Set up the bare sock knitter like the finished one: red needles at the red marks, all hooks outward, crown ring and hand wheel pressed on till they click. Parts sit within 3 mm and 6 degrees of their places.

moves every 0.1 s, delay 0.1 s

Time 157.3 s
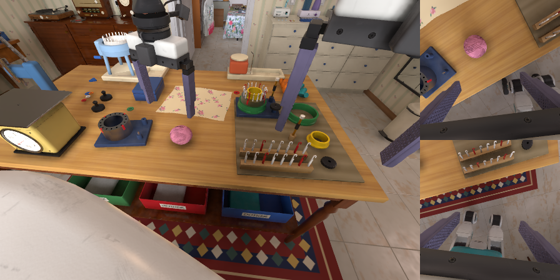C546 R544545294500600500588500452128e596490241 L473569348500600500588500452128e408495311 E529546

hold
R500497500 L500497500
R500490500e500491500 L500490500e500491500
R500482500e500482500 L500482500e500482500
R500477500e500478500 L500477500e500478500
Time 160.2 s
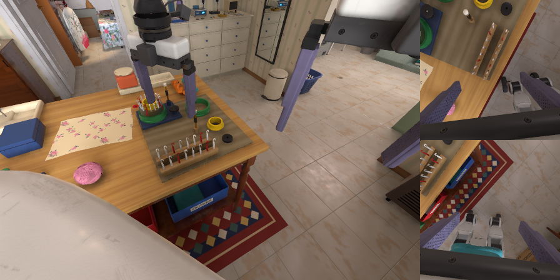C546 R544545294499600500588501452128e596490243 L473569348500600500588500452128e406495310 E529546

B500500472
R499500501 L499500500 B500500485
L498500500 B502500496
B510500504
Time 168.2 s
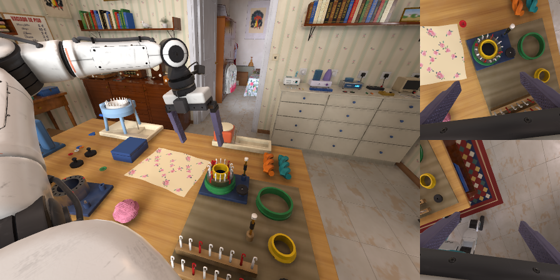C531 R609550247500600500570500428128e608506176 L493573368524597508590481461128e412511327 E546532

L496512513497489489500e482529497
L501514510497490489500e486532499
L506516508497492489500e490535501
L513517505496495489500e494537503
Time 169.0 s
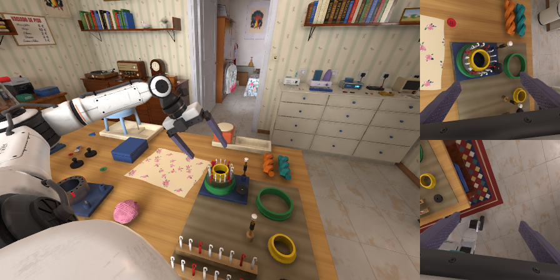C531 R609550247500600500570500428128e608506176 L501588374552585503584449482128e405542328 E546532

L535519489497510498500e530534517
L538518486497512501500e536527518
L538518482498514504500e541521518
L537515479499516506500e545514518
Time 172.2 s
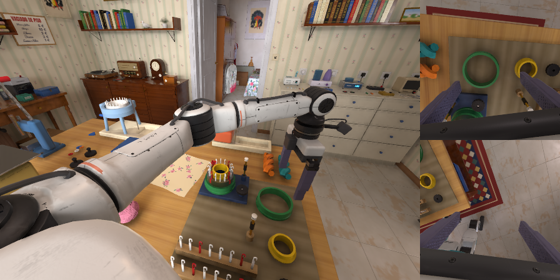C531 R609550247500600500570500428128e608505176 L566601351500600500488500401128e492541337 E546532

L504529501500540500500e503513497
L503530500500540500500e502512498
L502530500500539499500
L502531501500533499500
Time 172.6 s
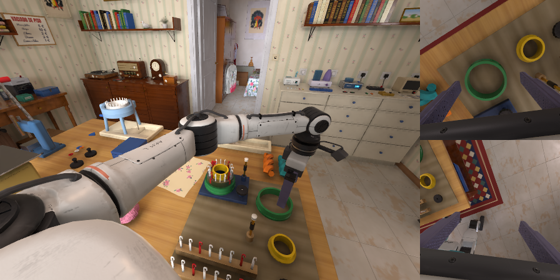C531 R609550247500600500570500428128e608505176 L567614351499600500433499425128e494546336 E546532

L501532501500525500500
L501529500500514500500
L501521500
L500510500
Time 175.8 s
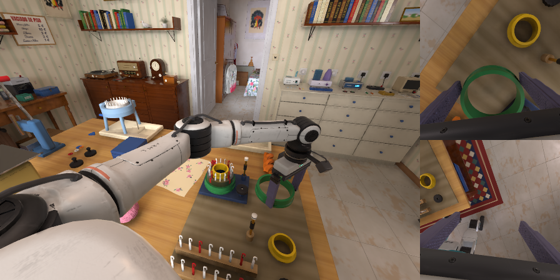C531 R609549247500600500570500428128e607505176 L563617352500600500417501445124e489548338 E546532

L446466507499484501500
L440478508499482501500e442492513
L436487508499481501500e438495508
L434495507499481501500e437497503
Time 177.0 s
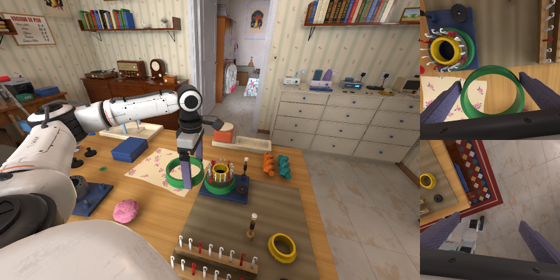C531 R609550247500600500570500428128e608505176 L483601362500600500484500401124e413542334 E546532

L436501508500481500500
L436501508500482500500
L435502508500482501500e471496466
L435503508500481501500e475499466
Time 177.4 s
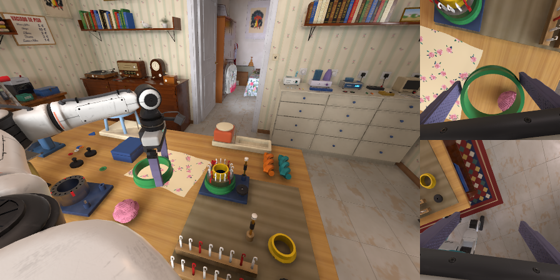C531 R609550247500600500570500428128e608505176 L455601365501600500512500401124e395538319 E546532

L436503508500481501500e480497469
L435503508500481501500e485497474
L435503507500482501500e488498477
L436504507500482501500e491498481
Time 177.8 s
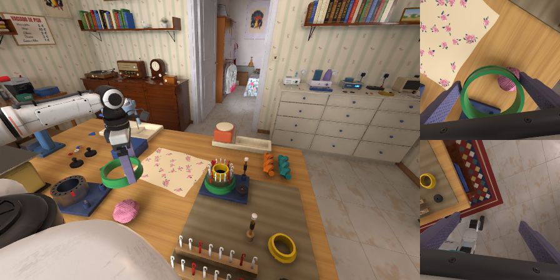C531 R609550247500600500570500428128e608505176 L426603369501600499540499409124e386537305 E546532

L436505508500481501500e494500487
L436507508501482501500
L436508508501483501500
L437510508500486501500
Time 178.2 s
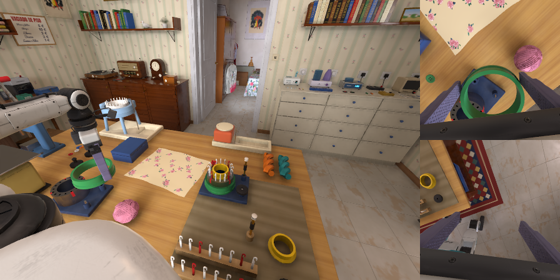C531 R609550247500600500570500428128e608505176 L398606372501600500564499423124e383537298 E546532

L440513508500489501500
L448518507501493502500
L459521506501497502500
L477521504500499501500
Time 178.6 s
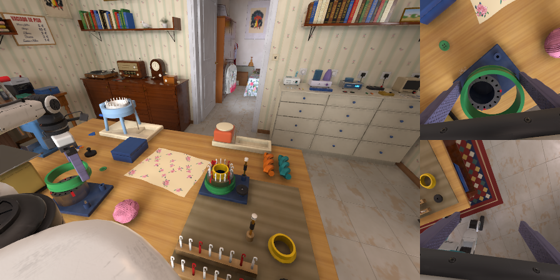C531 R609550247500600500570500428128e608505176 L371612374501600500577499436124e384538301 E546532

L492518503
L500510502
L501503500
hold
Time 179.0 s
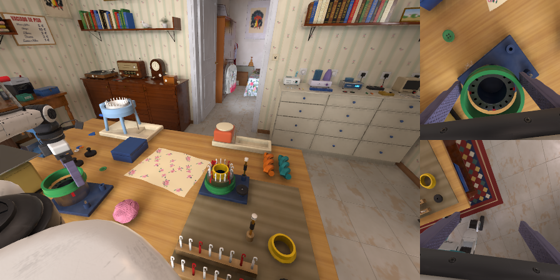C531 R609550247500600500570500428128e608505176 L365619376500600500577500437124e386540304 E546532

hold
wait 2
L500501501
L500503501
L501505501
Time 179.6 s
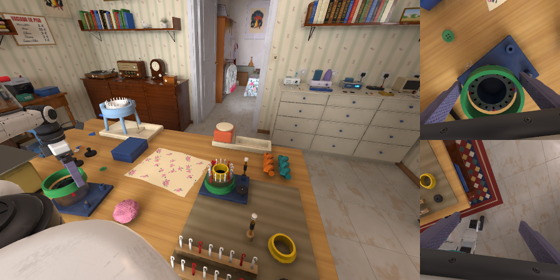C531 R609550247500600500570500428128e608505176 L365620376500600500577500437124e386540305 E546532

L501505500
L500505500
L500505500
L500505501
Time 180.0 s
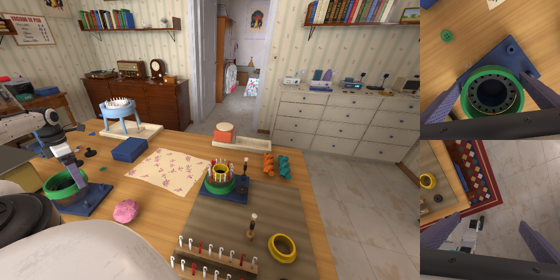C531 R609550247500600500570500428128e608505176 L365622376500600500577500437124e386541305 E546532

L500505500
L500505500
L500505500
L500505500
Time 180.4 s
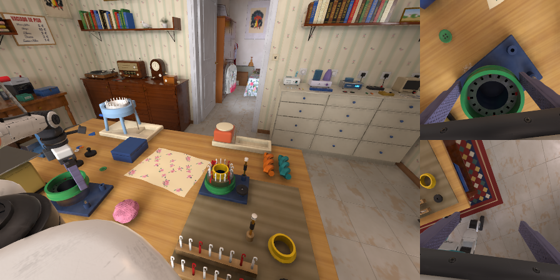C531 R609550247500600500570500428128e608505176 L365624376500600500577500437124e387541306 E546532

L500505500
L500505499
L500505499
L500505500
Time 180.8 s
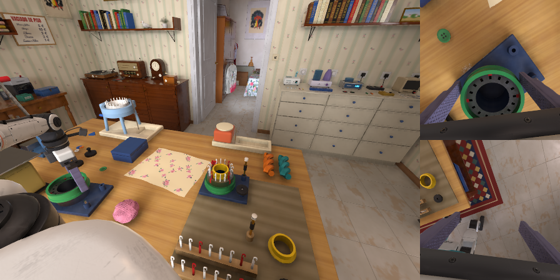C531 R609550247500600500570500428128e608505176 L365627376500600500577500437124e387542306 E546532

L500505501
L500505500
L500505500
L500506500
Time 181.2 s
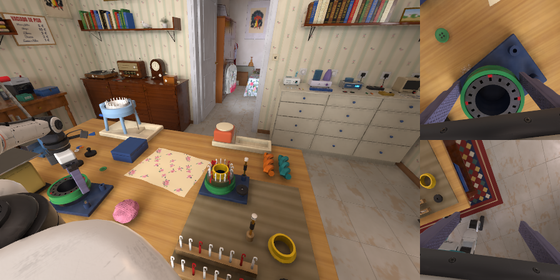C531 R609550247500600500570500428128e608505176 L365629376500600500577500437124e387543307 E546532

L500505500
L500505500
L500505500
L500505500
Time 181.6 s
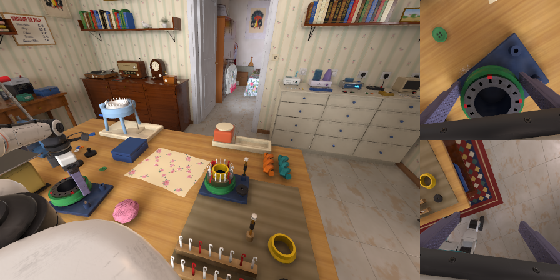C531 R609550247500600500570500428128e608505176 L365632376500600500577500437124e388543308 E546532

L500505500
L500505500
L500505500
L500505500
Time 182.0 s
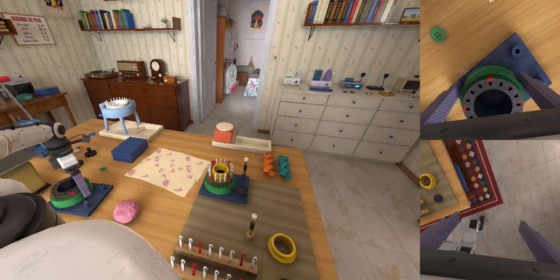C531 R609550247500600500570500428128e608505176 L365634376500600500577500437124e388544308 E546532

L500504500
hold
hold
L500501500500500500510
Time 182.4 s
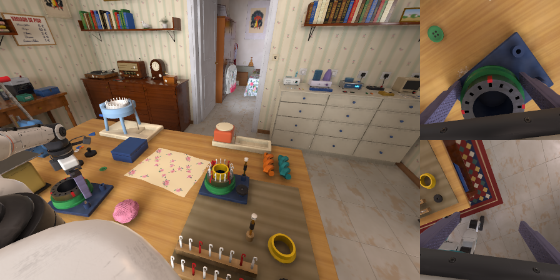C531 R609550247500600500570500428128e608505176 L365636376500600500577500437124e388544309 E546532

hold
hold
L500493500
L500483500
L500471499
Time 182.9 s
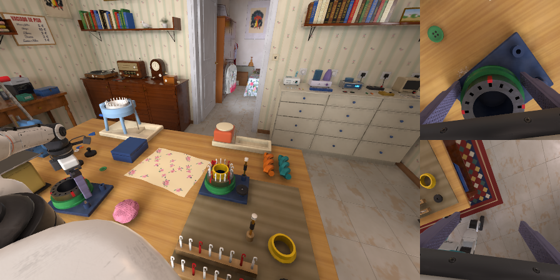C531 R609550247500600500570500428128e608505176 L365635376500600500577500437128e388544308 E546532

L501462500
L509460499500501500500
L521464496500502500496e492494484
L536470494500505500500
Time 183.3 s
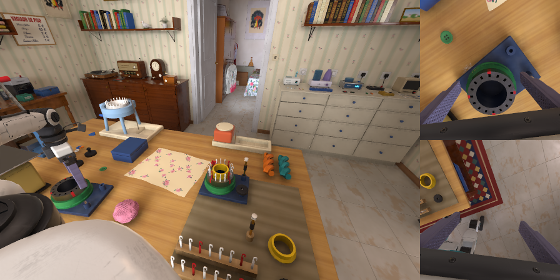C531 R609550247500600500570500428128e608505176 L367620376500600500577500436128e386540304 E546532

L549474492500508500500
L558479490499512500500
L562484488499517499500
L564488487499520499496
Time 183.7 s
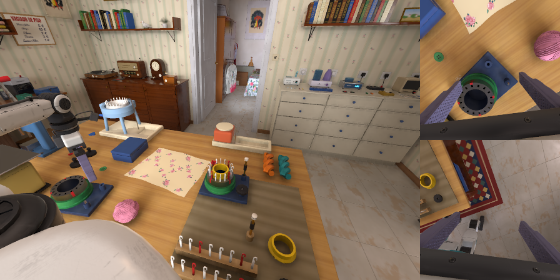C531 R609550247500600500570500428128e608505176 L387608373499600501569501427124e383537297 E546532

L564490487499520499500
L565491486499521499496e504502510
L565493485499521499500e505504513
L565494485499521499496e509504520
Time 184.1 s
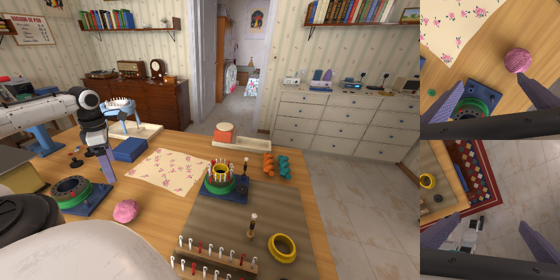C531 R609550247500600500570500428128e608505176 L414603367499600500544501410116e383536299 E546532

L564495485499521499500e512504525
L564497484499522499496
L564497483500521499500
L563497481499521499496
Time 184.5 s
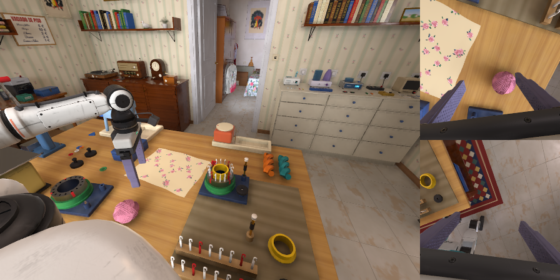C531 R609550247500600500570500428128e608505176 L442601360499600500513501401108e388538309 E546532

L563497481499521499500
L563498481500521499496
L562498481500521499500
L562499480499520499496
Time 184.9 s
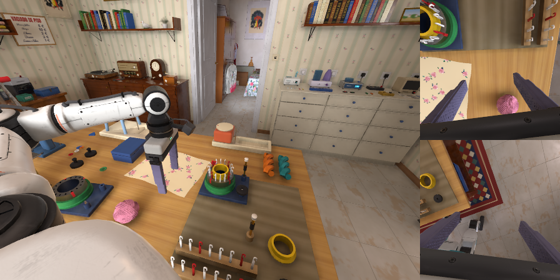C531 R609550247500600500570500428128e608505176 L470600352499600501480500402100e401540325 E546532

L562499479499520500500
L562499478500521500496
L561499478500521499500e558502525
L561500477500521499500
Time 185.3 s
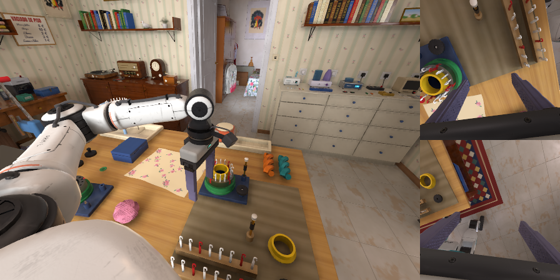C531 R609550247500600500570500428128e608505176 L498599343499600500451499413092e424543340 E546532

L561500476500521499500
L561500475500521499500
L561500475500521499500
L559506475500520499497
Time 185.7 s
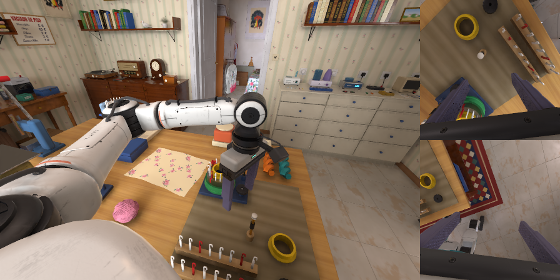C531 R609549247500600500570500428128e608505176 L524598332499600500426499433092e452543346 E546532

L557515475500519499497e557504491
L548530479500517499497e545511489
L538544484500513499500e535518488
L525552489500508499500
